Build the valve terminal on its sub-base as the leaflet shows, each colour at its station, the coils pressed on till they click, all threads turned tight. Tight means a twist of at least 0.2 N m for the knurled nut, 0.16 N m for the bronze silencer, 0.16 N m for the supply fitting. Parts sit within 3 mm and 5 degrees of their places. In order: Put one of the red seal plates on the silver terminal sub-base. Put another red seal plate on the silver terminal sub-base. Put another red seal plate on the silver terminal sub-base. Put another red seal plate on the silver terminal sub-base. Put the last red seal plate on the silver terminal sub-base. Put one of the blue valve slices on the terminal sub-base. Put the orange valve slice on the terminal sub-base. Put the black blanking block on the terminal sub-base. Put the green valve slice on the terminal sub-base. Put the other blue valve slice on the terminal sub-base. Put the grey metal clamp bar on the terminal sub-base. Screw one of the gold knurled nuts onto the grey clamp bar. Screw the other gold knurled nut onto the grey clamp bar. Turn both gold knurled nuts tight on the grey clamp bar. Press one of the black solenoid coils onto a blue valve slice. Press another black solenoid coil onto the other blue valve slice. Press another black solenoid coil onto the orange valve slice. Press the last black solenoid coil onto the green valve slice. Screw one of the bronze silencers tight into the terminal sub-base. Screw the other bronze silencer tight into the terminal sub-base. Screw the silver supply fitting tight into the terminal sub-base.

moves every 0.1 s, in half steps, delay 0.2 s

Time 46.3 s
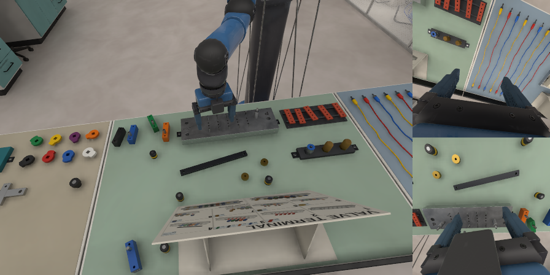C554 R498628357500600500403500475094e522579432 L644591349500600500597500526094e640558425

hold
B500497500
B500491499
B499482497
R494502499 B498473495
B498465494
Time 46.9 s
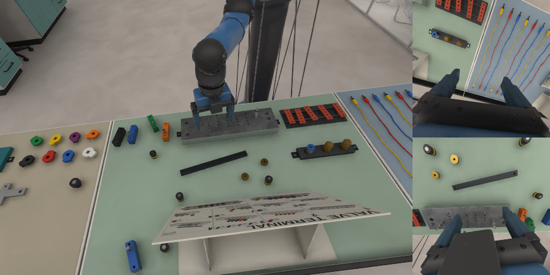C554 R496628356500600500403500475094e521579432 L642592348500600500597500525094e638558424

B498458493
B498453493
B498450492
B498448492
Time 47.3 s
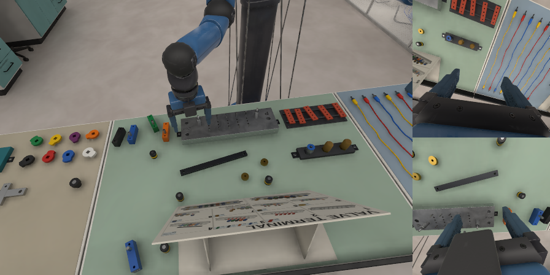C554 R477628355500600500403500477094e505579430 L622592343500600500597500523094e622558420

B497448492
B497450492
L500498503 B498453492
B498457493
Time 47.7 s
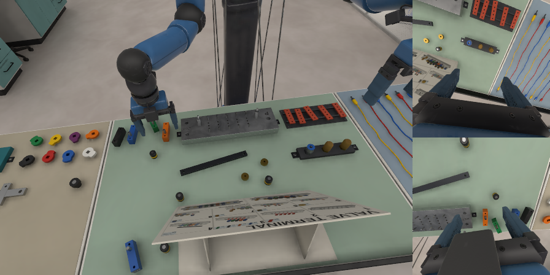C554 R451628352500600500402500479094e481579427 L596592338500600500598500521094e598558414

B498462494
B499470495
B499478496
B499487498
